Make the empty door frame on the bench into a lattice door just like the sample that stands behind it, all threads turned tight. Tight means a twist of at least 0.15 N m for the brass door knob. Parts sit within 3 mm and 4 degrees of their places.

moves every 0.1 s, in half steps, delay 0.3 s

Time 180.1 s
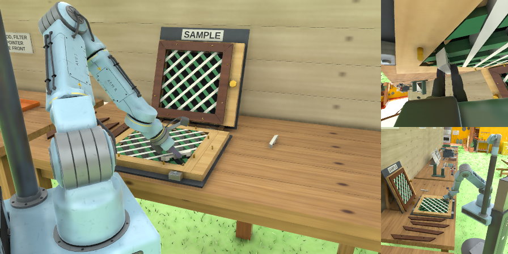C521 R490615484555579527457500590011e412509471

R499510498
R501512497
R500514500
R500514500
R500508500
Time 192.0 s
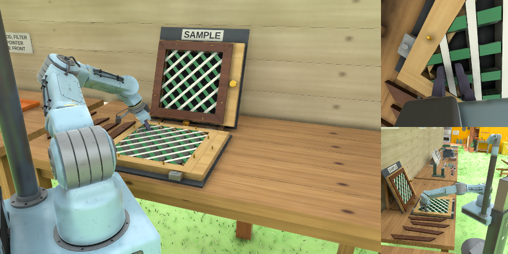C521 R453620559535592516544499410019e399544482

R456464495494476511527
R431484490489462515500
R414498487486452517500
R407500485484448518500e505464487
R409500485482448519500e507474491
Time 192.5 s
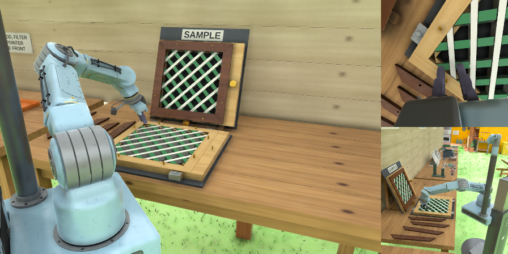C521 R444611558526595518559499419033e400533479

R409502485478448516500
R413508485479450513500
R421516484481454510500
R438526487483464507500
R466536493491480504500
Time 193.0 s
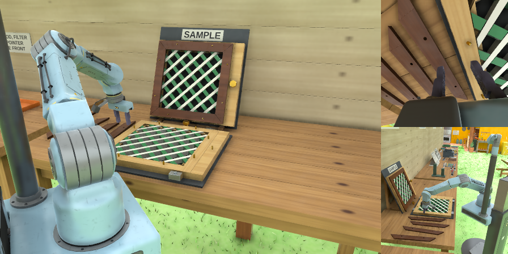C521 R422611554506599509588499452046e401527477

R488532497
R499516498
R500506500500500500500
hold
R500502500
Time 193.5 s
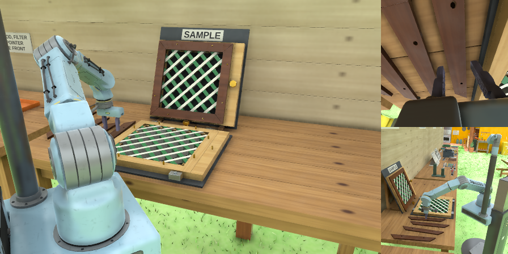C521 R411618552500600500596500473046e401531479

hold
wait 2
R502514499
R504528498
R504528498
R502518499
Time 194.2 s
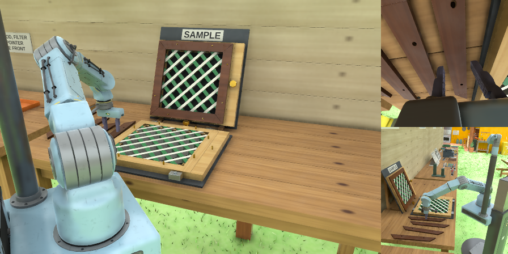C521 R411619552500600500596500473046e401532479

R502512499
R504510498500500500460
R504506498500500500460
R502502499500500500460
R500500500500500500460
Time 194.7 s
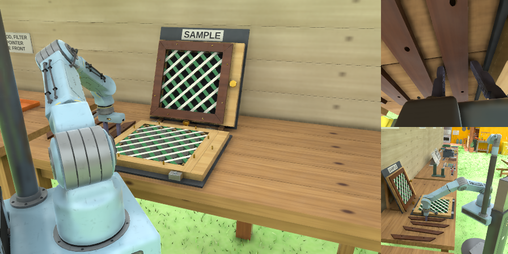C521 R411624551500600500596500473046e401534480

hold
hold
R500496500
R502470499e497486493
R511440495e500464485
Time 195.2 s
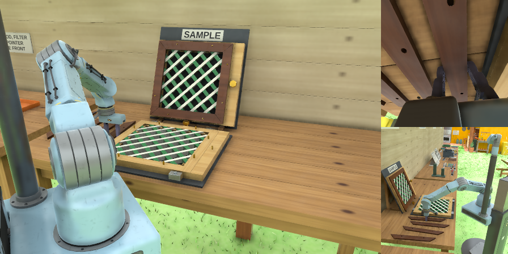C521 R412625551500600500596500473039e401535480

R540432481
R574442469
R595466457498502501500
R601486452
R608496452499502498500e543462495
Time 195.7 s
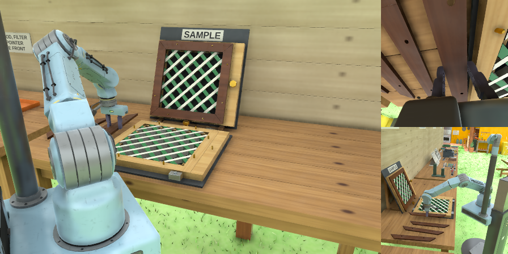C521 R418614548500600500596500473039e402527477

R608498452499502498500e544468496
R607500450e551470498
R607500450500502500500e558472499
R605500451500504500500e558476499
R606498453
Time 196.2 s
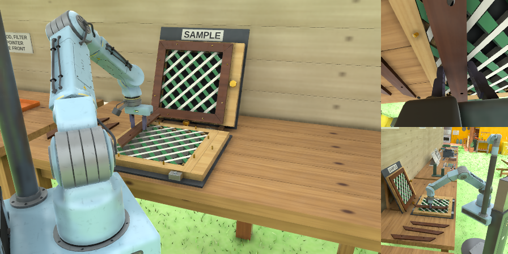C521 R446611536500600500596500471039e414514475

R608498452499502498500
R607498450
R605500451500502500500
R603500452500504500500e566494498
R597500457e558498499
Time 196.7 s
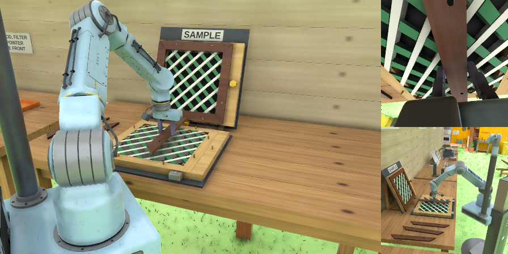C521 R475611522500600500595500469039e431508475

R584500462
R560502472
R536506483
R517504493
R506502498
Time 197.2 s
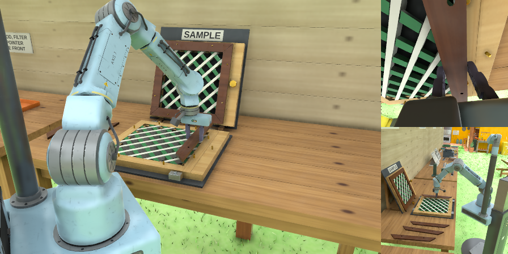C521 R501611510500600500594500467039e452506474

hold
R498502501
hold
hold
hold
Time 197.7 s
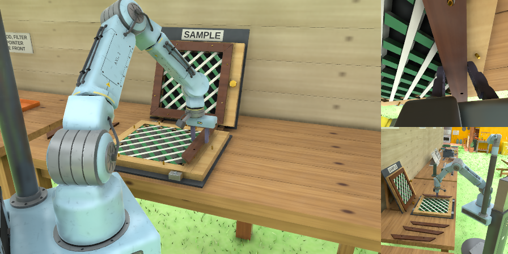C521 R503612509500600500594500467039e453506474

R500506500500502500500
R502510499
R502512499
R500510500
R500512500
R500514500
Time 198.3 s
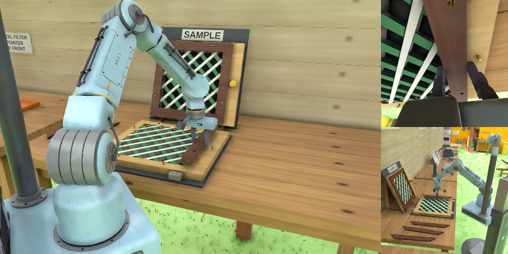C521 R503614509500600500594500466039e454507475

R500514500
R500512500
R500508500
hold
hold
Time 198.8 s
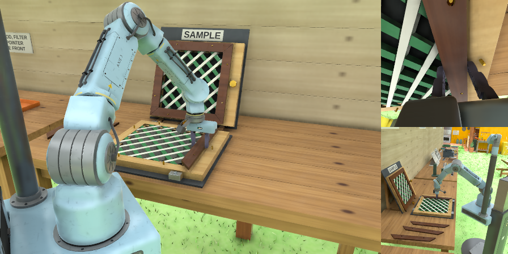C521 R503617509500600500594500466039e455509476

R500504500500500500510
hold
hold
hold
R498498501
R494496502
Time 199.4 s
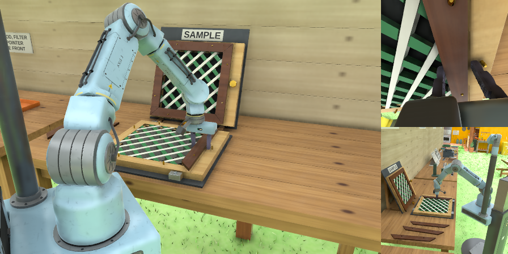C521 R503618509500600500594500466049e455509476

R494490502
R496478502
R488472503
R468472511
R438480522500500500497
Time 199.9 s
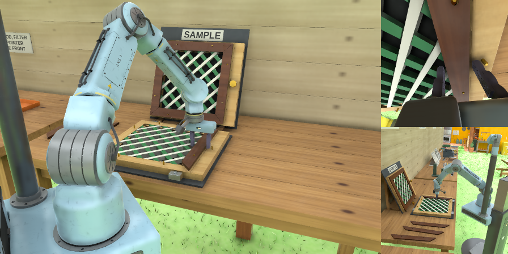C521 R502615509500600500594500466049e454508475

R409490532e430496499
R392498537e420504501
R388502539e422506501
R388502539e425508497
R386500540e427512496
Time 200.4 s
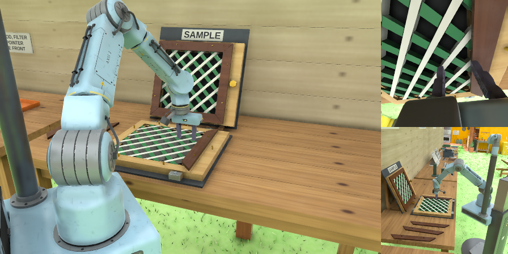C521 R484611516500600500594500466046e439505474

R388500539e429514496
R390500538e432516494
R388500539e434520493
R386502540e435524495
R389500541e439526495
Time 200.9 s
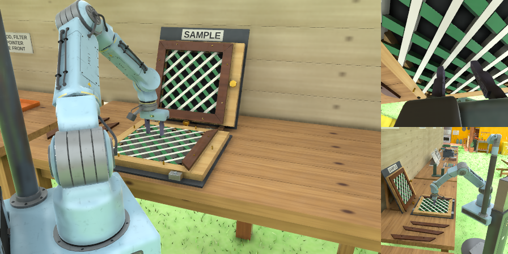C521 R454611526500600500594500466046e419509473

R388500539e444530496
R390500538e446534495
R388502539e449538498
R391502540e454542500
R388502539e458546503
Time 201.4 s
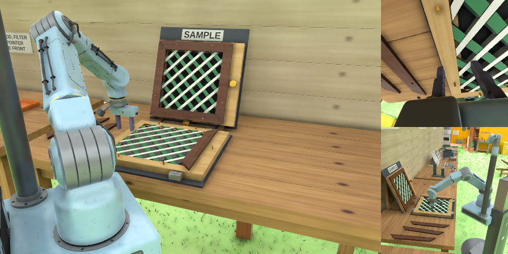C521 R423611537500600500594500466046e403516471

R396508536e464550507
R407518533e471556513
R432528525
R466534512
R491528504
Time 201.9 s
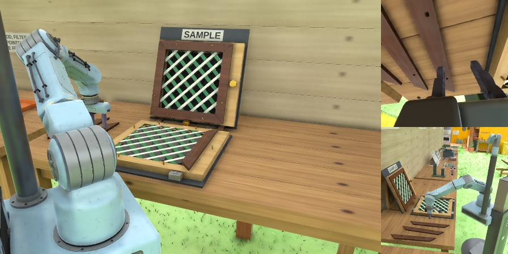C521 R397612547501600500594499466046e393526472

R500516500
hold
R500502500
hold
hold
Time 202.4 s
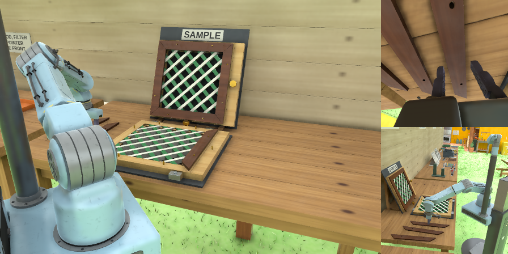C521 R390619549500600500594499466046e390535474

hold
R500514500
R500526500
R502528499
R502520499
R502514499
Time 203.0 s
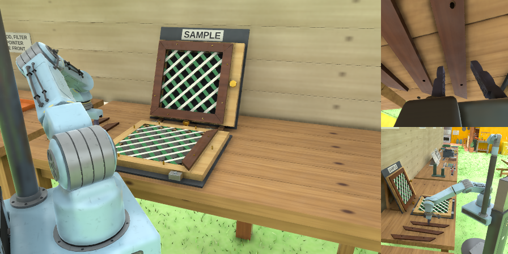C521 R390620549500600500594500467046e390536474

R504510498501498502460
R504504498501498502460
R500500500500500500460
R498500501499500498490
R500494500500500500490
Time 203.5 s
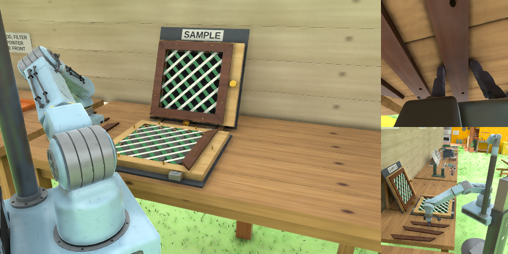C521 R391625549500600500594500467045e390538475

R504468498500502500490
R508440494500506500500
R531432471500520500500e496440471
R557444450500536500500
R573464436500548500500
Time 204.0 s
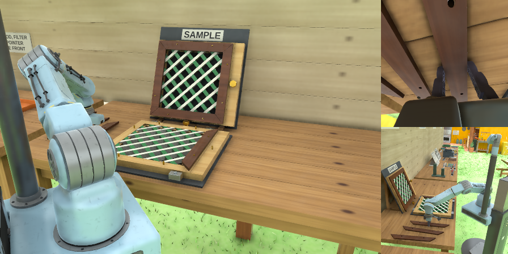C521 R391621549500600500594500466039e391534474

R578486432497552499500
R579498431497552499500e499462472
R579500431499550498500e498468475
R579500431500552500500e502470480
R581500429500554500500
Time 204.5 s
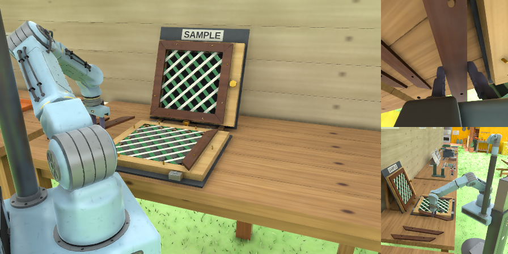C521 R408610534500600500574500433039e390518464

R579500430497552499500
R579500431497550499500
R579500431500550500500
R578500432500552500500e515488500
R579500430499554498500e514492503
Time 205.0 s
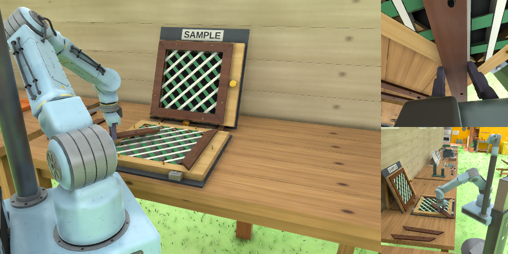C521 R429610515500600500534500406039e393510460

R578500432499550498500e520492507
R573500436500546500500e526492511
R563500445498542501500e528496514
R546502459498530501500e521500513
R530506474500518500500e514504512
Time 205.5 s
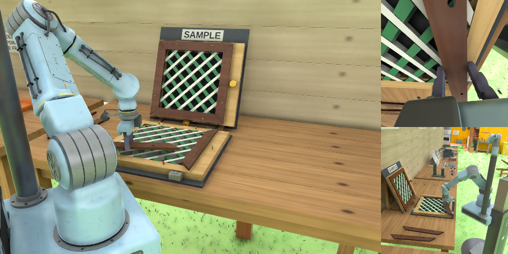C521 R450611496500600501487501401039e399507461

R514506487499510498500e506504508
Re502502504
R500502500
hold
hold
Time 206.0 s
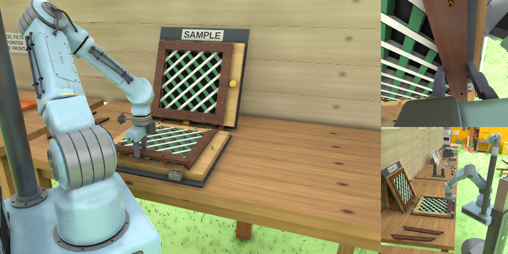C521 R459612488500600500466500406039e402507464

hold
R498504501501498502500
R498510501
R500512500
R500512500
R500512500
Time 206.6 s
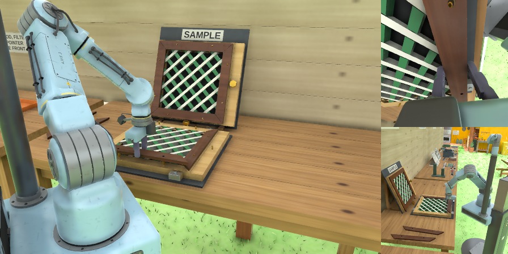C521 R459613489500600500467500406039e403508465

R500512500
R502514499
R501514497
R500508500
hold
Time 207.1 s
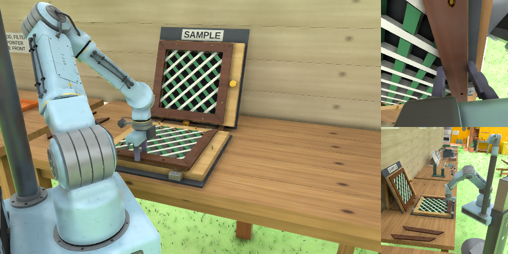C521 R459616489500600500467500406039e403510467

hold
R498504501500500500510
hold
hold
hold
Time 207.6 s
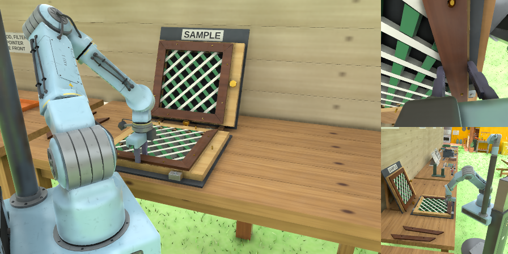C521 R459617488500600500467500406039e403510467

R501498502
R502496506
R503488507
R502478504
R491474508502506499500
R474474522502516499500
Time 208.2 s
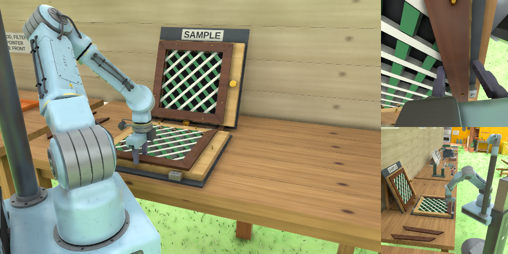C521 R459617489500600500467500405049e403511468

R452480540500528500497e448518481
R430490560500540500500e430542484
R417498570500548500500e431548486
R417502570500550500500e458526488
R419502569500548500500e485504491
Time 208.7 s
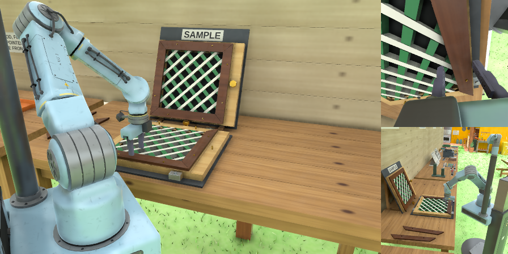C521 R452611496500600501453500412047e393513462

R418500572501548502500e498496496
R418500572503550501500e501500502
R417500570502550499500e501506506
R415500571500550500500e498518512
R412498574501552502500e489534515
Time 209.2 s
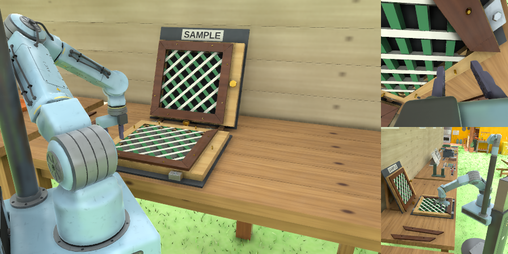C521 R430611515500600500419500442046e387516461

R415500575503552501500e482548519
R413500576503552501500
R415502575501552502500
R416502573501552502500
R419504571501550502500
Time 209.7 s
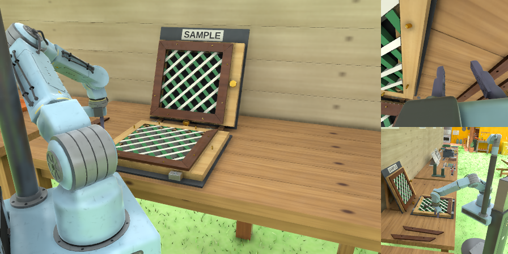C521 R409611533500600500402500482046e385523464

R428510565501544502500
R437520557501538502500
R459530537500526500500
R483534516502512499500
R495526504
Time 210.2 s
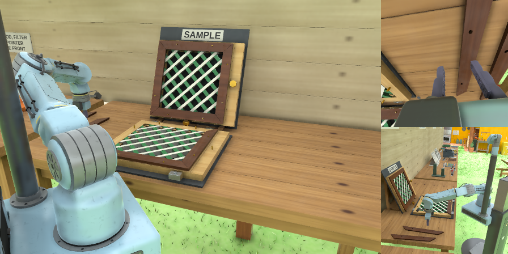C521 R387611552500600500404500527046e383543472

R499512503501500502500
R501506502
hold
hold
hold
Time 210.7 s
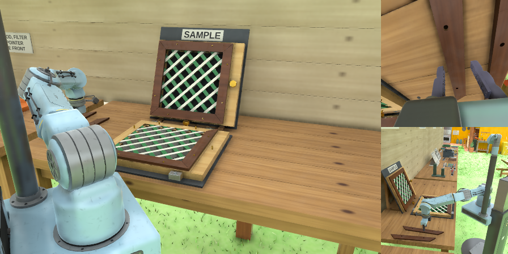C521 R381618557500600500408500539046e386553477

R501514502
R502528504
R502530504
R503520501
R498512501
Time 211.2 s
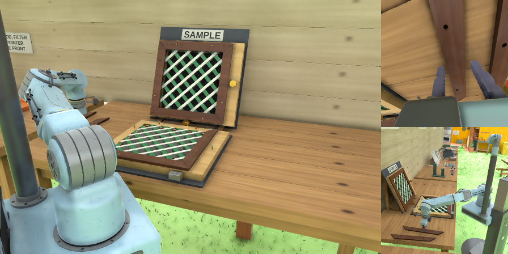C521 R381620557500600500408500539046e386554477

R496510502500500500460
R496506502500500500460
R498502501500500500460
R500500500500500500460
hold
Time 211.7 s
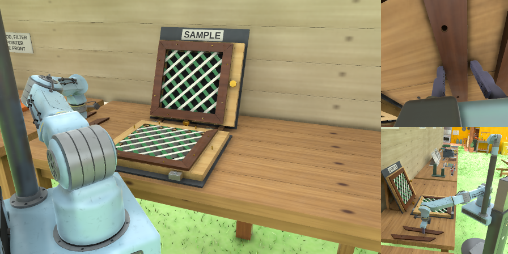C521 R380625558500600500408500539040e386559478

hold
R500494500
R504464500500498500500
R515434500502494499500
R553430501502478499500e506450498
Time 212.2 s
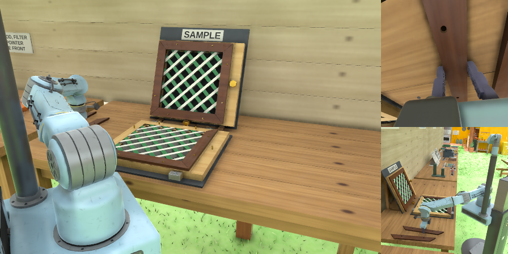C521 R380625558500600500408500539039e386560478

R590446503500462500500
R615470505498452501500
R622488505497448499500
R624500506499446498500
R628500504500446500500
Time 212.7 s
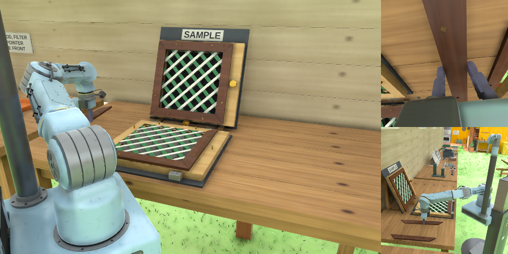C521 R398610558499600501401499514039e390546478

R623498504500448500500
R624500506500448500500
R626500505500446500500
R626500505500446500500
R623498504500448500500e583494521
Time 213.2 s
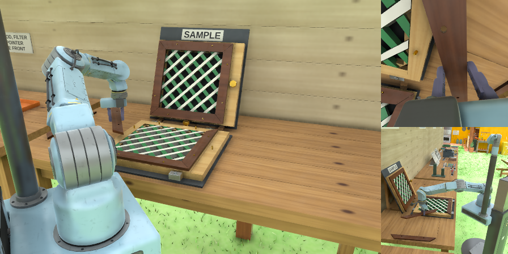C521 R428610559500600500405500469039e403539483

R623498504499448498500
R624500506499448498500
R624500506500448500500
R615500505500450500500
R601500503500456500500
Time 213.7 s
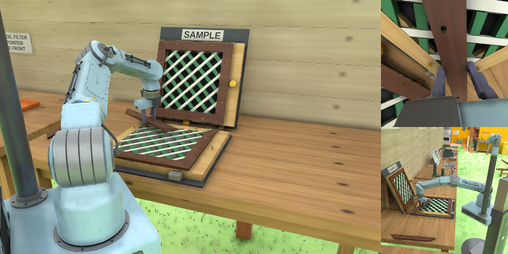C521 R462610560500600500432500427039e426536489

R575504503500468500500
R546506502500480500500
R522504501502490499500
hold
R500500500500500500500
